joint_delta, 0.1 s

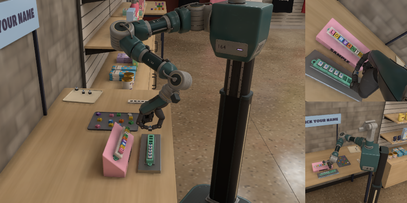R joints 80 36 -110 116 49 -101 143, 459 -134 93, -1 0 -100, 54 -84 0, 3, tips 18 33 107, 19 58 108, 7 45 63, -11 43 56, -22 42 51. Torso joints 775. Base. Camera 1329 456 678, -76 -51 -41, -56 83 2

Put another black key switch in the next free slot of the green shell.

R457487484462457529509497t500506497i501493496m500500500r500500500l501499501 B500500500
